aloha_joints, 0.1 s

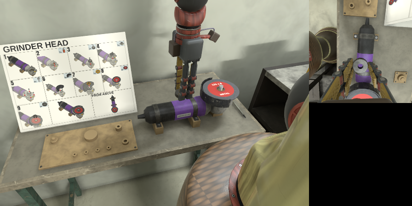R joints 5 -3 40 113 2 29 -94, 432 -27 953, 1 2 -100, 100 -6 0, 40. Torso joints 262. Camera -31 256 1345, 71 -29 -64, -39 -92 -2
[0.084, -0.054, 0.702, 1.972, 0.040, 0.515, -1.633, 0.30, 0.262]

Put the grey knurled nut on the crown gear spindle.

[0.239, -0.042, 0.692, 1.954, 0.011, 0.531, -1.763, 0.01, 0.262]
